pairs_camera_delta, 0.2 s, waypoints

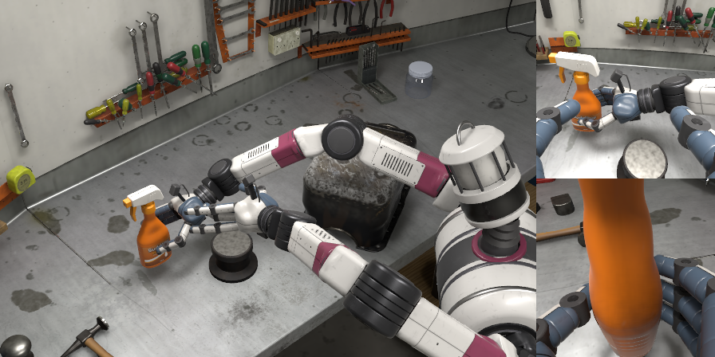R -274 152 1911, -73 67 -14, -58 -51 63, 44, tips 0 -31 145, 23 30 146, 0 31 147, -23 32 146. L -89 42 1706, -61 -27 75, 77 -42 48, 79, tips 0 49 145, 23 -103 129, 0 -48 147, -23 -102 129. Camera 1434, -2 -77 -64

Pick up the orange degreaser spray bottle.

R: position x=+46 y=-46 z=-36 rotation rx=+0.0 ry=-0.1 rz=-0.1 grip=-15 thumb thumb_x=+0 thumb_y=+31 thumb_z=-12 index index_x=+0 index_y=-18 index_z=-5 middle middle_x=+0 middle_y=-19 middle_z=-5 ring ring_x=+0 ring_y=-19 ring_z=-5 | L: position x=+0 y=+0 z=+0 rotation rx=+0.2 ry=-0.1 rz=-0.2 grip=+1 thumb thumb_x=+0 thumb_y=+0 thumb_z=+0 index index_x=+0 index_y=+0 index_z=+0 middle middle_x=+0 middle_y=-1 middle_z=+0 ring ring_x=+0 ring_y=-1 ring_z=-1
